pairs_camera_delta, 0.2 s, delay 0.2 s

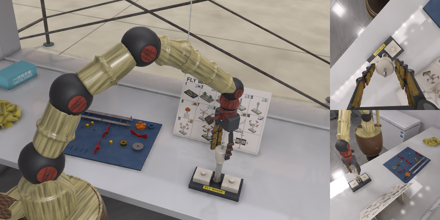R 223 156 1406, -4 83 56, -48 -50 72, 63. Base. Camera 1094, 4 -83 -55

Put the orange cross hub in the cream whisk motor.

position x=-17 y=-67 z=-19 | base forward=+0 left=+0 turn_left=+0.0
